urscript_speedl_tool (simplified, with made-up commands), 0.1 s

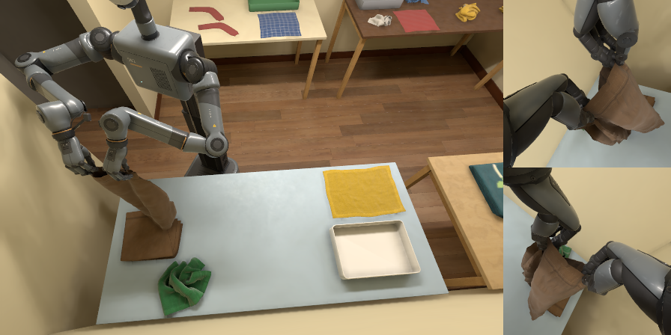R -603 802 427, 9 100 -1, 21 -3 -98, 0, tips 16 46 120, 24 54 124, 6 54 124, -13 50 121. L -491 823 414, 8 100 -1, 39 -3 92, 1, tips 15 -35 124, 24 -51 125, 6 -54 127, -13 -48 121. Base. Camera 1329, 0 88 47, 100 0 0

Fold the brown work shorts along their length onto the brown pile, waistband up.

right: speedl(in_tool([0.042, -0.080, -0.015, 0.00, -0.01, -0.04]), a=5)
right: rq_move(255)
right: set_thumb([0.000, 0.000, 0.000])
right: set_index([0.000, 0.000, 0.000])
right: set_middle([0.000, 0.000, 0.000])
right: set_ring([0.000, 0.000, 0.000])
left: speedl(in_tool([0.010, 0.100, -0.013, 0.00, 0.00, 0.00]), a=5)
left: rq_move(255)
left: set_thumb([0.000, 0.000, 0.000])
left: set_index([0.000, 0.000, 0.000])
left: set_middle([0.000, 0.000, 0.000])
left: set_ring([0.000, 0.000, 0.000])
set_base([0.000, 0.000, 0.00])
